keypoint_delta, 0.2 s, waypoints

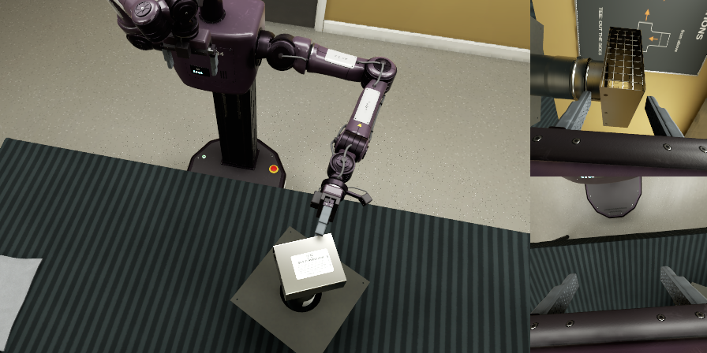R -190 922 847, 0 100 0, 98 0 -20, 110. L 134 1059 420, -34 1 -94, 0 -100 -1, 72. Camera 2319, 0 87 49, 100 0 0

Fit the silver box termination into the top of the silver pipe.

R501499501500501499500501499 L514500537500500501500500501
